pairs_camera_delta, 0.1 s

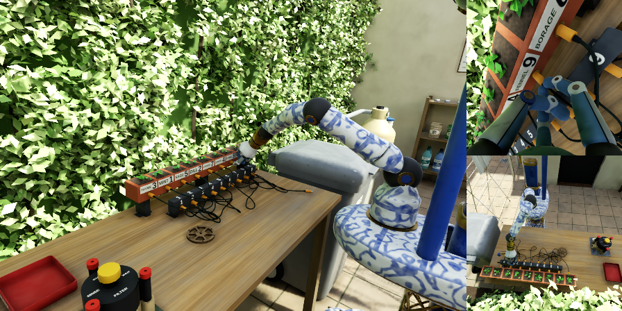R 13 32 1444, -54 56 63, 55 80 -24, 14, tips 0 29 102, 8 2 144, -8 2 144. Base. Camera 602, 4 -95 -32

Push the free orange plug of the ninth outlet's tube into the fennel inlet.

position x=+1 y=+0 z=-1 rotation rx=+0.0 ry=+0.0 rz=-0.1 grip=-5 thumb thumb_x=+0 thumb_y=+0 thumb_z=+0 index index_x=+3 index_y=+3 index_z=-1 middle middle_x=-2 middle_y=+2 middle_z=-1 | base forward=+0 left=+0 turn_left=+0.0
